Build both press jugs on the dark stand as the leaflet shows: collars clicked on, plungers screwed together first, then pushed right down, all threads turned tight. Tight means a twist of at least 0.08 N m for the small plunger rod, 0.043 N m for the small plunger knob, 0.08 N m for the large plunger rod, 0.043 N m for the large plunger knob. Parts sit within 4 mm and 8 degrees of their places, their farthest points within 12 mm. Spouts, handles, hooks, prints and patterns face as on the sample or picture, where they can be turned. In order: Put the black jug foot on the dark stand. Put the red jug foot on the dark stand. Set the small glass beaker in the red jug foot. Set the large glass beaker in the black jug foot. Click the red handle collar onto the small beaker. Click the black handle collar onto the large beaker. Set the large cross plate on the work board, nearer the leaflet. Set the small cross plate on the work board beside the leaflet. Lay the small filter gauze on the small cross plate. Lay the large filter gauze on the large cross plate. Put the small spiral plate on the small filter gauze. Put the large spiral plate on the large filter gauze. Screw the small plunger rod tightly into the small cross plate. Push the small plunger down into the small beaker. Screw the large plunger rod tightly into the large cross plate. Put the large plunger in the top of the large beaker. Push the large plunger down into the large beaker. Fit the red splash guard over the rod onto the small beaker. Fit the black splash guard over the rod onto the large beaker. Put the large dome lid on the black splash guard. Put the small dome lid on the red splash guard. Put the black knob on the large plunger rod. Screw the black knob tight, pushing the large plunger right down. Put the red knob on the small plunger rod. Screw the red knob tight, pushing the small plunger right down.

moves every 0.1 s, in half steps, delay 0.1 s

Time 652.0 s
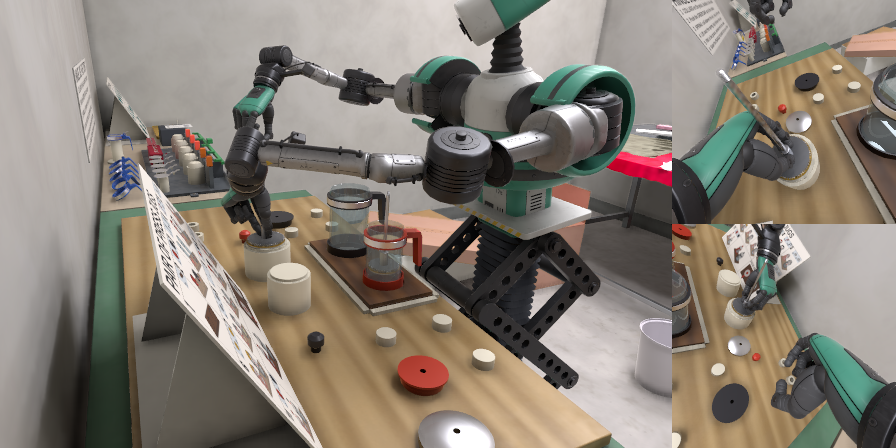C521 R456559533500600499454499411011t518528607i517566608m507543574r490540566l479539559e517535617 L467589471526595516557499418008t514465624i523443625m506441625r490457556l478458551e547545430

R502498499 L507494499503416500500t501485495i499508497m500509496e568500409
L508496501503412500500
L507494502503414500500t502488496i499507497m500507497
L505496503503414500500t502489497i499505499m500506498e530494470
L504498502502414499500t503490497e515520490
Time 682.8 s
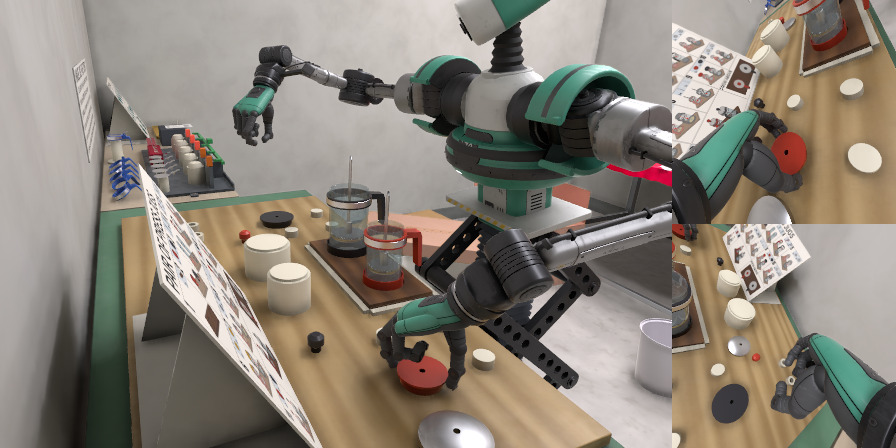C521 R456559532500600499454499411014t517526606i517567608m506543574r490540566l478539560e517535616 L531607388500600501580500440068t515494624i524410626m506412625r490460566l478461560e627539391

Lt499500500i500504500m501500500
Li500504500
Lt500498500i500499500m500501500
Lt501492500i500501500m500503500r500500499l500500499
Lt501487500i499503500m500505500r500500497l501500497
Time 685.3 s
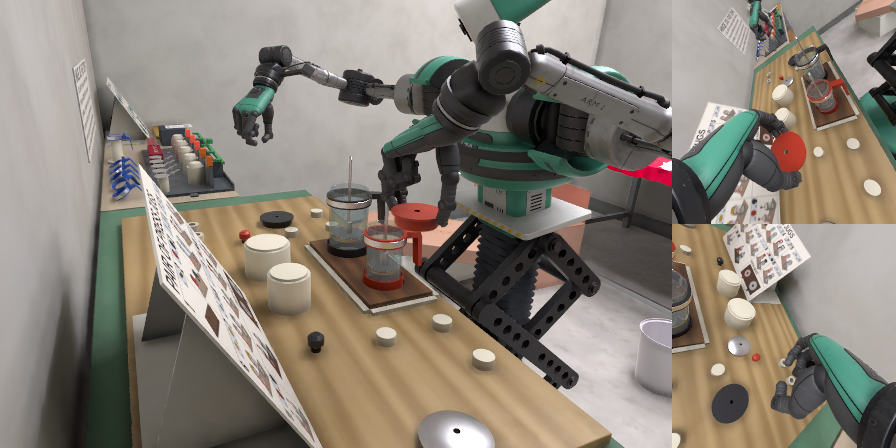C521 R456559532500600499454499411014t517526606i517567608m506543574r490540566l478539560e517535616 L528552404500600500562500421063t515491624i524414626m506413625r490457556l478458551e619533389

L478478599500516500500
L476492606500516500500
L478502607503516500500
L478510607503516500500
L478520602500516500500e450500505
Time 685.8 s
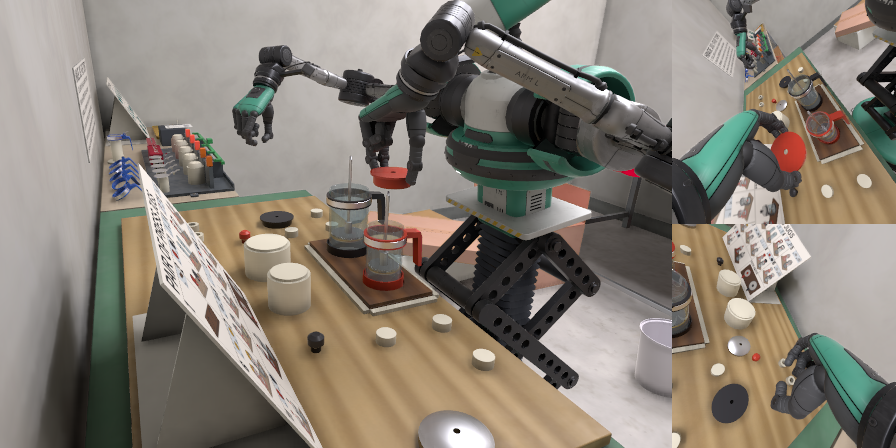C521 R456559532500600499454499411014t517526606i517567608m506543574r490540566l478539560e517535616 L522548431500600500549500413063t515491624i524414626m506413625r490457556l478458551e606532389

L479530593500514500500
L482530575503512500500
L490526553503508500500
L494514531500504500500
L499506514500502500500
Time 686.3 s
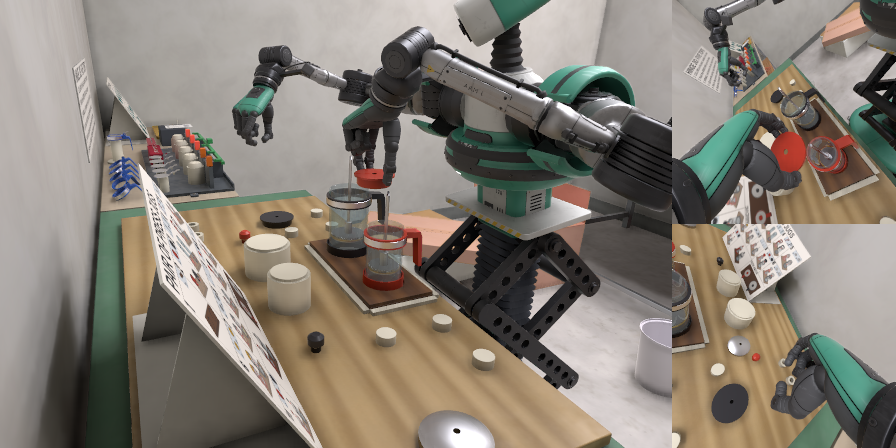C521 R456559532500600499454499411014t517526606i517567608m506543574r490540566l478539560e517535616 L518555451501600500540500408063t515491624i524414626m506413625r490457556l478458551e594534391

L500500503
hold
hold
hold
L514504504
L527510511
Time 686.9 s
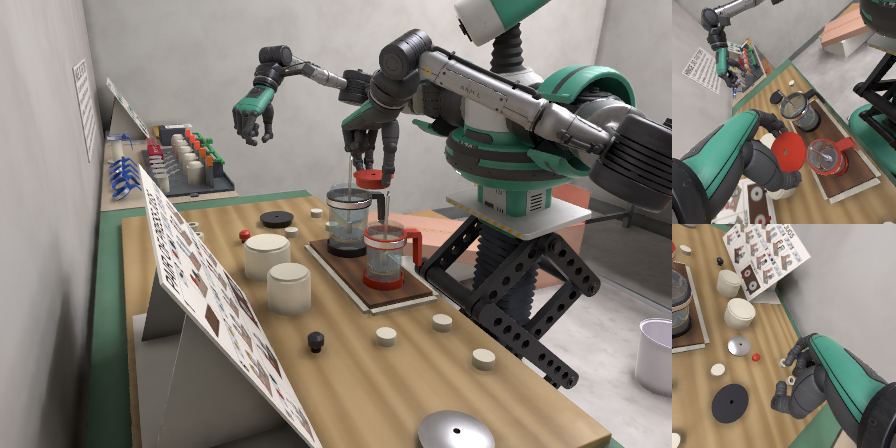C521 R456559532500600499454499411014t517526606i517567608m506543574r490540566l479539560e517535616 L518555452501600500539500408063t515491624i524414626m506413625r490457556l478458551e593534391

L534514513
L533516511
L521518506
L507520502502500499500
L500520500
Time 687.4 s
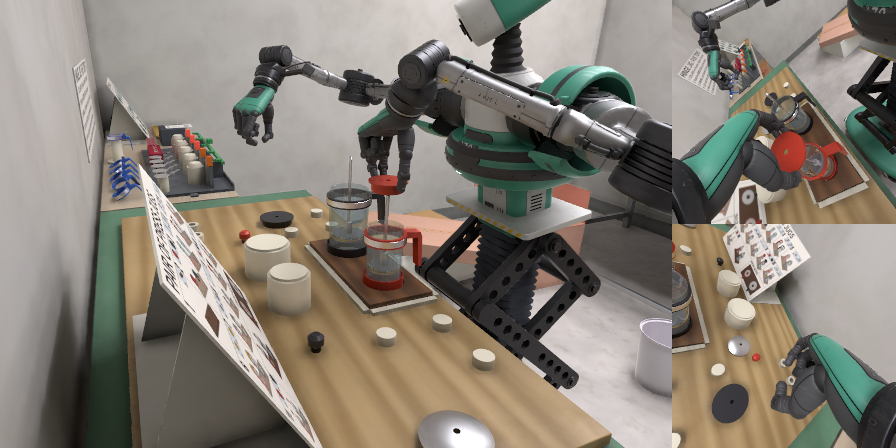C521 R456559532500600499454499411014t517526606i517567608m506543574r490540566l478539560e517535616 L525559455501600500539500408063t515491624i524414626m506413625r490457556l478458551e599535390

L498520501
L500518500
L500516500
hold
L500502500
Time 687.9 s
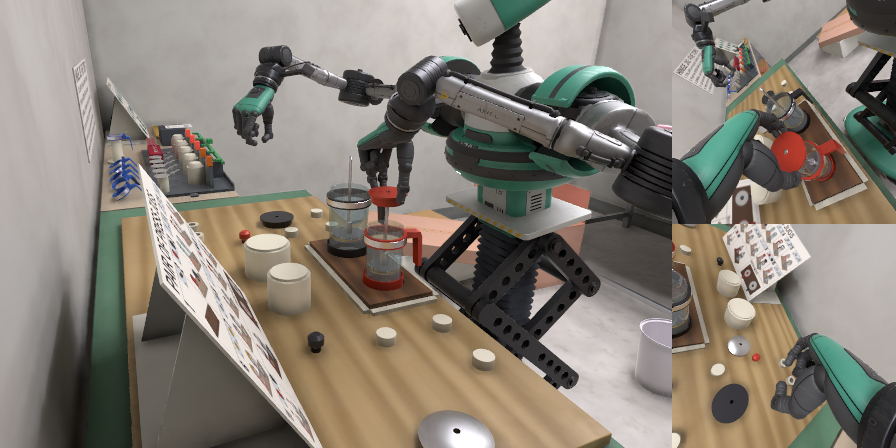C521 R456559532500600499454499411014t517526606i517567608m506543574r490540566l478539560e517535616 L525564455501600501539500408063t515491624i524414626m506413625r490457556l478458551e600537390

hold
hold
L500514500
L500532500e507502499
L500544500
L500546500
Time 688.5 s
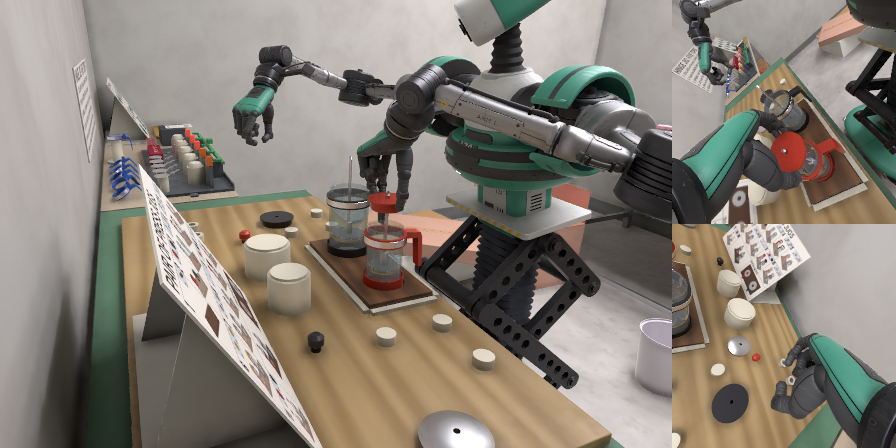C521 R456559532500600499454499411014t517526606i517567608m506543574r490540566l478539560e517535616 L525568455501600501539500408063t515491624i524414626m506413625r490457556l478458551e601538390

L500540500
L500530500
L500524500
L500522500
hold
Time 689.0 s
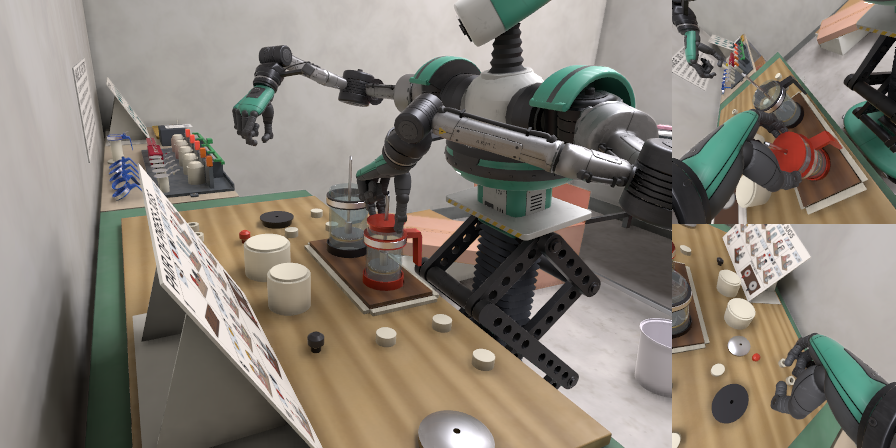C521 R456559532500600499454499411014t517526606i517567608m506543574r490540566l478539560e517535616 L525577455501600501539500408063t515491624i524414626m506413625r490457556l478458551e603540390

hold
L500500500
hold
Lt500491500i500504500m500505500
Lt500497500i500501500m500502500
Lt500501500i500499500m500499500
Lt500501500i500499500m500499500
Lt500502500i500498500m500498500
Lt500502500i500497500m500498500
Lt500507500i500494500m500494500r500501502l500501501
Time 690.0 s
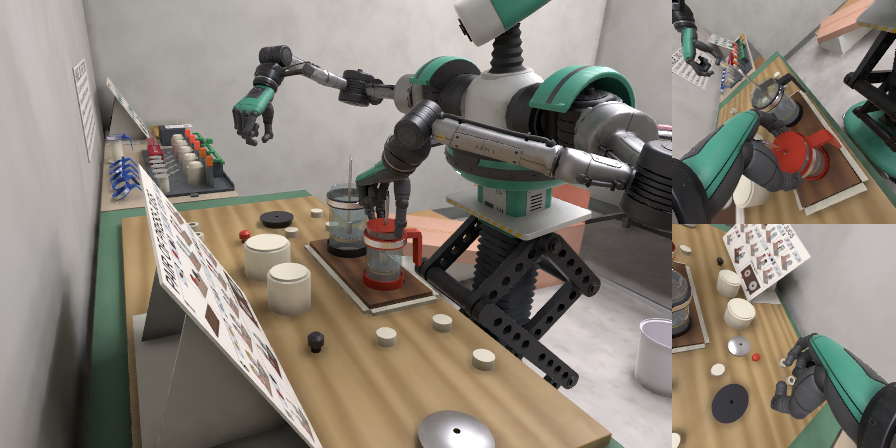C521 R456559532500600499454499411014t517526606i517567608m506543574r490540566l479539560e517535616 L525579455501600501539500408068t515494624i524411626m506410625r490457556l478458551e603541390

Lt500508500i500494500m500494500r500503503
Lt500506500m500496500r500502506l500501504
Lr500501504l501502505
Lr500500503l501501506
Lr500499504
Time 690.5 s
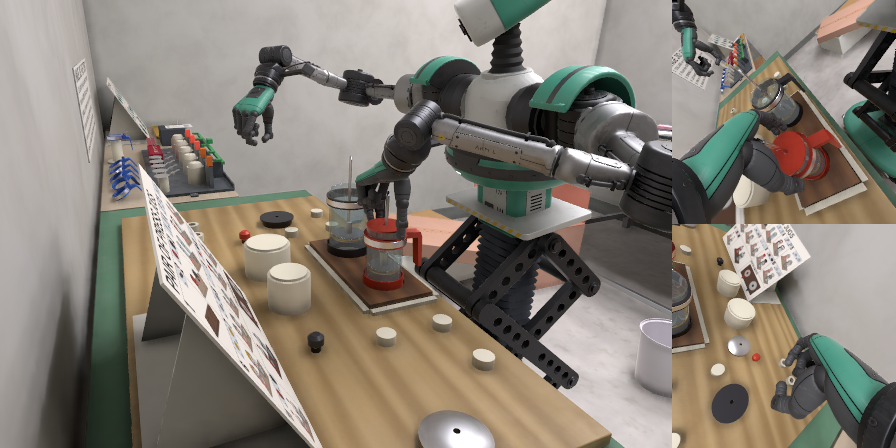C521 R456559532500600499454499411014t517526606i517567608m506543574r490540566l478539560e517535616 L525579455501600501539500408081t515501624i524405626m506405625r490460561l478461555e603541390

Lr500500504l501500503
Lr500500502l500500502
Lr500500502
hold
Rt501498504i499504506m500500504 Lr500500501
Rt501488514i500516515m499505523 Ll501500500
Rt500474517i501529516m498528544
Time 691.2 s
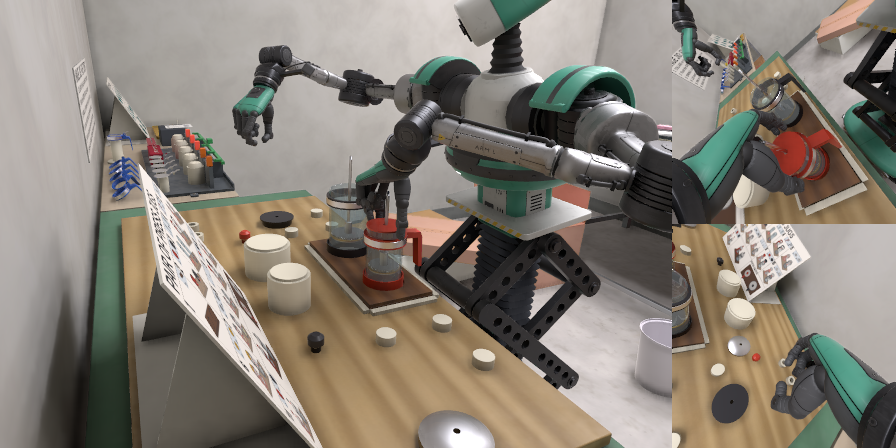C521 R456559532500600499454499411015t517526607i517568609m506543575r490540566l478539560e517535616 L525579455501600501539500408081t515501624i524405626m506405625r490460566l478461559e603541390

Rt498467512i506530509m498552544
Rt499475503i506520501m498554526
Rt498487499i505509499m503538507
Rt499494498
Rt499497500
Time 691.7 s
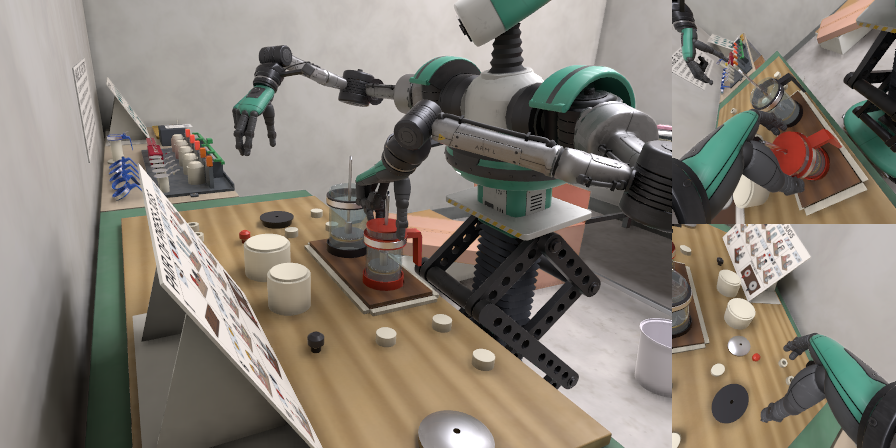C521 R456559532500600499454499411096t516490624i522605624m504600625r490540566l478539560e517535616 L525579455501600501539500408081t515501624i524405626m506405625r490460566l479461559e603541390

hold
Rm500501500
R500502500t500504501i500498501m500497500 L501496502
R504514502500496500500t500507502l500500499 L501482502
R508534506500492500500t500512504i500495502m500494501r500500498l500501498 L500462500
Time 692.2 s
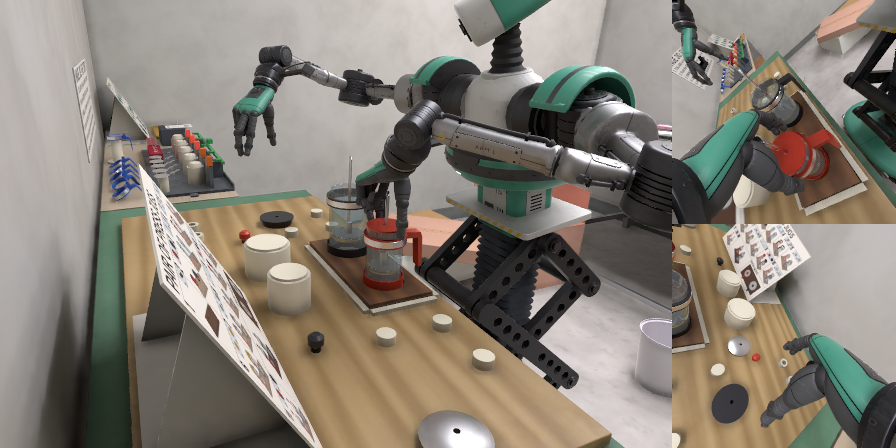C521 R456560532500600499455499411096t515489623i523604625m506604625r490540566l478539560e517536617 L525579455501600501539500408081t515501624i524405626m506405625r490460566l479461559e603541390

R513560513500486500500t500501500i500499500m500499500r499500500l501500500 L500444500
R518580516500480500500 L500432500
R523594518500474500500r500500501l500500501 L500426500
R522600520500472500500m500501500 L499430490500496500500e493474501
R521600519500474500500 L494454455500482500500
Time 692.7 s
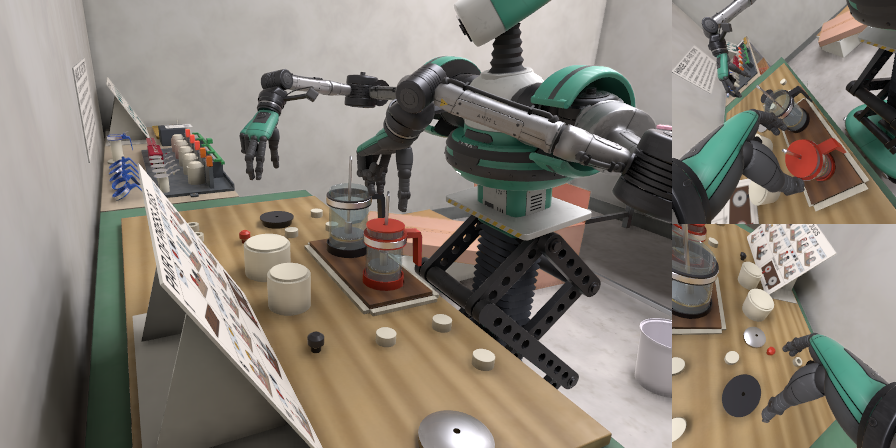C521 R460576535499600500468500405095t515492624i523602625m506602625r490540566l479539560e521538620 L524564455501600501539500408081t515501624i524405626m506405625r490460566l479461559e600537390

R521590516500478500500 L487480419500468500500
R517568511500484500500 L485500398500458500500
R511544507500490500500 L483506389500454500500
R505522503500494500500 L483506389498454501500
L483506389498454501500
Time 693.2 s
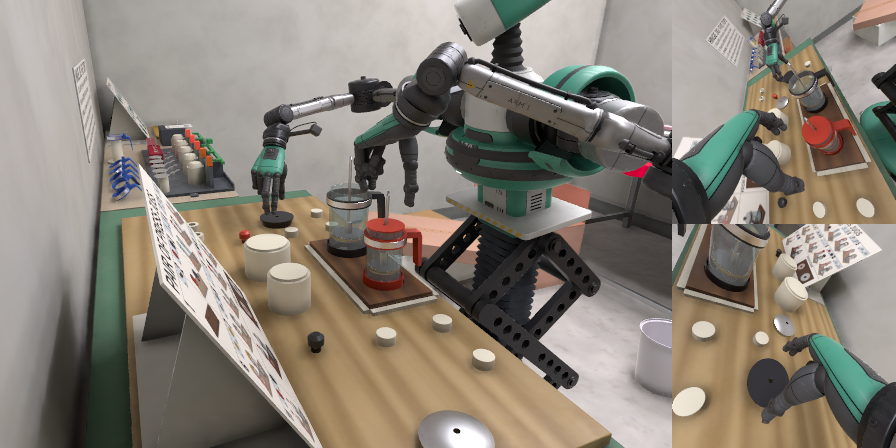C521 R464597539500600500486500401096t515491623i523602625m506603625r490540566l478539560e523541622 L521559434501600501564500423081t515501624i524405626m506405625r490460566l479461559e610535389

L483508389498452501500
L483508389499454498500
L483506399499458498500
L485504411498462501500
L489502434498472501500
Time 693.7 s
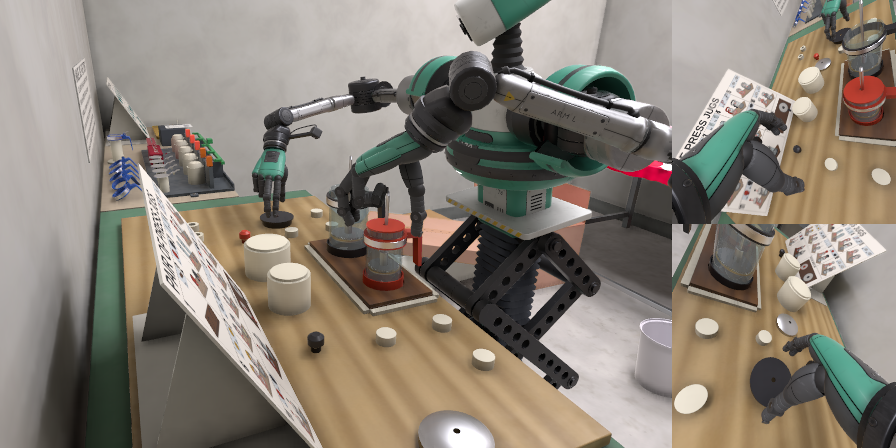C521 R465598539500600500487500401096t515491623i523602625m506603625r490540566l478539560e523541622 L517561405501600501590500456081t515501624i524405626m506405625r490460566l479461559e617535389

L494502455500482500500
L496500480
L498500494497498500500
hold
hold
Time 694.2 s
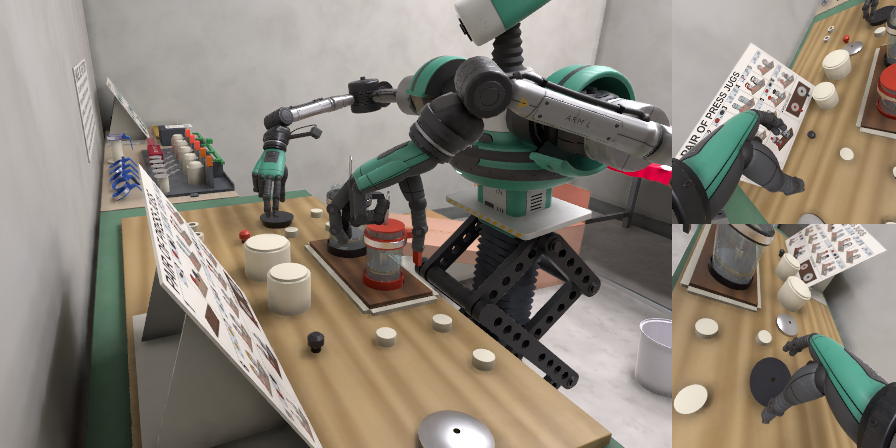C521 R464598539500600500487500401096t515491623i523602625m506603625r490540566l478539560e523541622 L515561394501600501595500470081t515501624i524405626m506405625r490460566l479461559e617535389

R500514503
R500528503
R500534500
R500530500e493498495
R500518500e496496498 Le501492502
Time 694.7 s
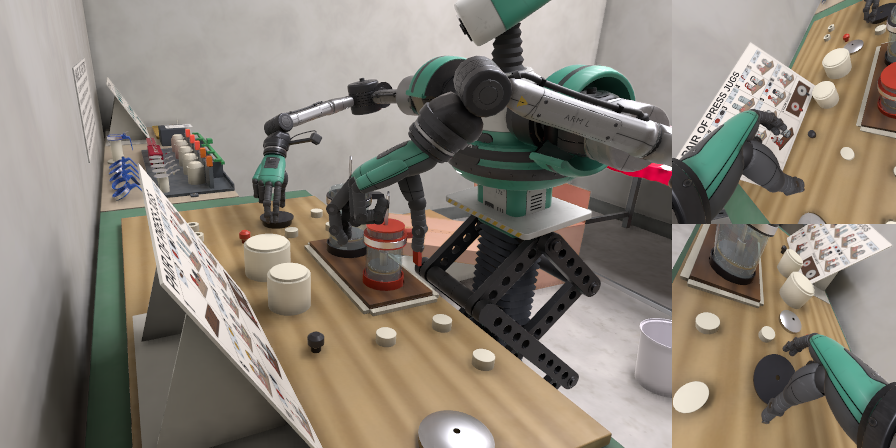C521 R464603539500600500487500401096t515491623i523602625m506603625r490540566l478539560e523542622 L515561394501600500595499470081t515501624i524405626m506405625r490460566l479461559e617535389

R500504500500500500500
hold
hold
Rt500503501i500496500m500497500
Rt500505501i500494500m500495500
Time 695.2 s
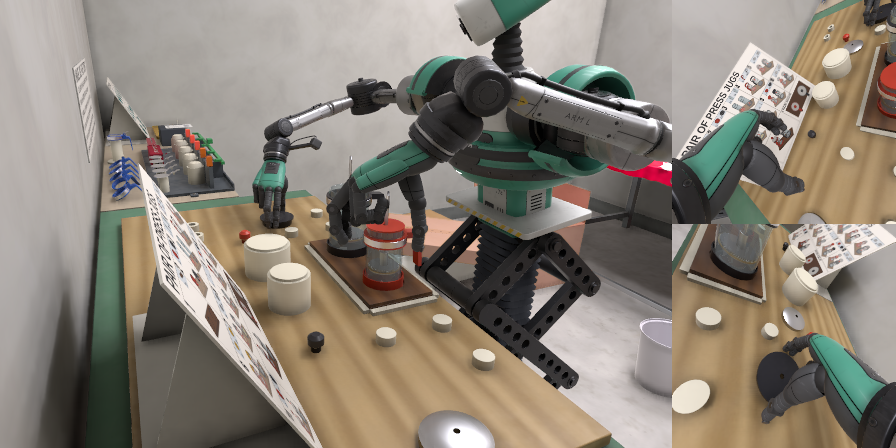C521 R464605539500600500487500401096t515491623i523602625m506603625r490540566l478539560e523542621 L515561394501600500595499470081t515501624i524405626m506405625r490460566l479461559e618534389

Ri500494500m500495500
Ri501495500m500495500
Ri501494500m500495500
Ri500494500m500495500
Rt500496499i500499500m500495500
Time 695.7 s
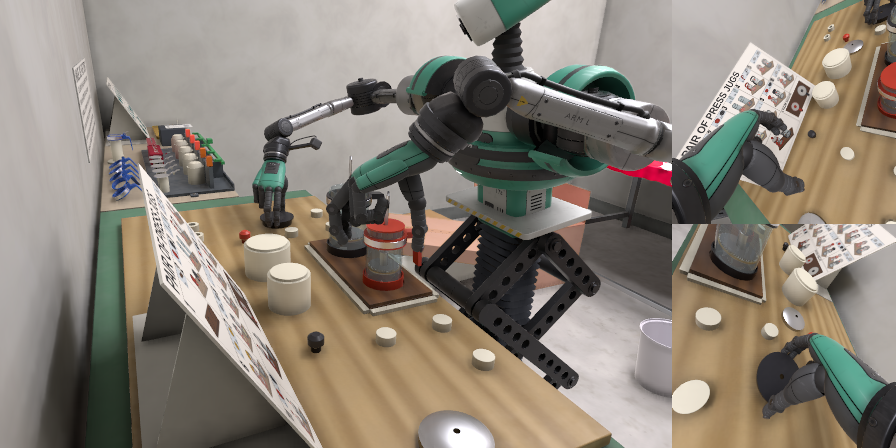C521 R464605539500600500487500401083t515496625i524593625m506595625r490540566l478539560e523542621 L515561394501600500595499470081t515501624i524405626m506405625r490460566l479461559e618534389

Rm500495500
Rm500495500
Ri500501500m500495500
Rm500495500
Rt500506501i500497500m500499500
Rt500511502i499495500m500498499r500500498l501500498
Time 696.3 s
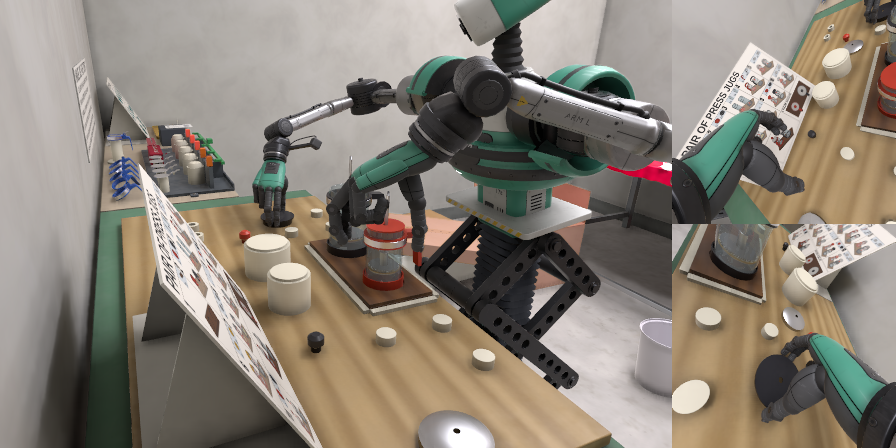C521 R464605539500600500487500401084t515491624i524593625m506588625r490540566l478539560e523542621 L515561394501600500595499470081t515501624i524405626m506405625r490460566l479461559e618534389

Rt500515503i499493501m500496500r500500497
Rt500512502m500493500l501501497
Ri500494500m500491499r500500497
Rr500500497l501500498
Rt499511501i500495500r500500497l500500498
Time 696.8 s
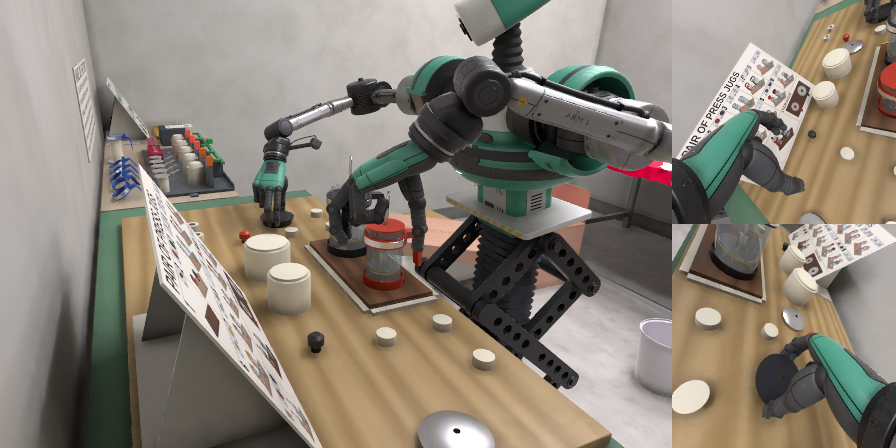C521 R464605539500600500487500401079t516495625i524589626m506589625r490540562l479540556e523542621 L515561394501600500595499470081t515501624i524405626m506405625r490460566l479461559e618534389

Rr500500497l500500498
R500496500
R500480500t500512502m500493500r500501497l500501498
R500460500
R503434495500496500500
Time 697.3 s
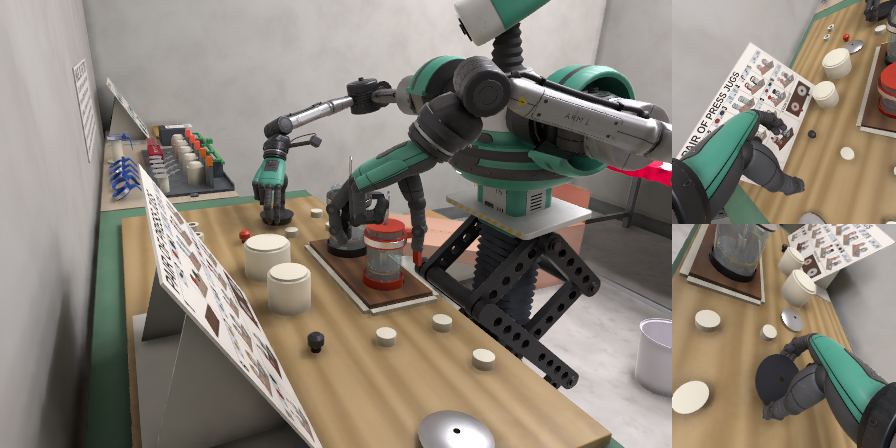C521 R464602539500600500487500401079t515495624i524588626m506589625r490540558l479541553e523541621 L515561394501600500595499470081t515501624i524405626m506405625r490460566l479461559e618534389

R508414488500492500500r500501498l500501498
R511398483500488500500
R515392477500486500500
R515390474500484500500r499502499
R515390474502484499500
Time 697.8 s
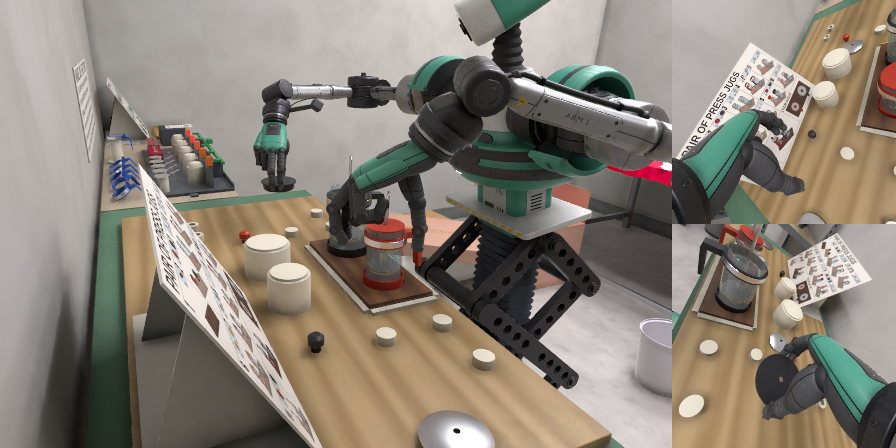C521 R467578535499600500496500400079t515495625i524588626m506589625r490542556l478542551e522538621 L515561394501600500595499470081t515501624i524405626m506405625r490460566l479461559e618534389

R516390476500486497500
R516390476499484498500e467480470
R517390473500484500500e465476464
R520396468500484500500e463476458
R534416451500484500500
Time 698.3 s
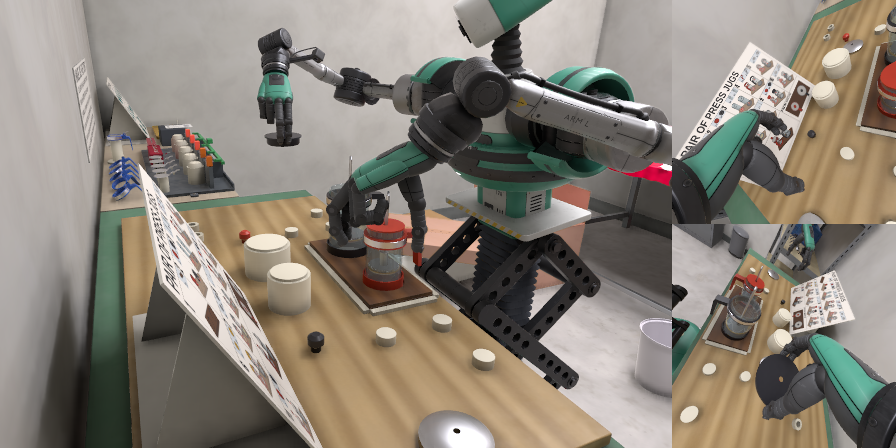C521 R472548528500600500511500401079t515495625i524588626m506589625r490543556l478542551e514534613 L515561394501600500595499470081t515501624i524405626m506405625r490460566l479461559e617535389

R549446431502482499500
R559472414500482500500
R562492409500484500500
R564506408499484498500e472496448
R565512409499484498500e474494444
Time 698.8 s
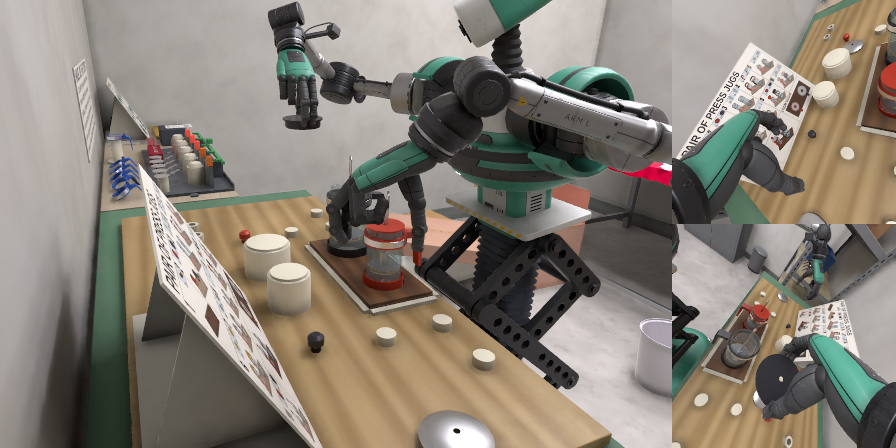C521 R486539508500600500526501404079t515495625i524588626m506589625r490543556l478542551e504530600 L515561394501600500595499470081t515501624i524405626m506405625r490460566l479461559e617534389

R562522415500486500500e476502447
R556534424500488500500e480508451
R541530443497490500500t501512501i499496500
R526520463497494500500
R514510483
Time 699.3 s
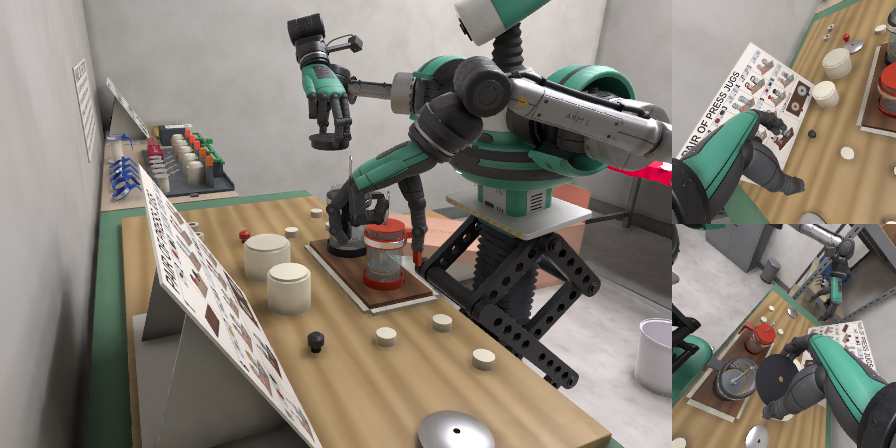C521 R500545488500600500538500407078t515495625i524589626m506589625r490543556l478542551e498530586 L515561394501600500595499470081t515501624i524405626m506405625r490460566l479461559e618534389

R506502495500498500500
hold
hold
R512502508
R528506515
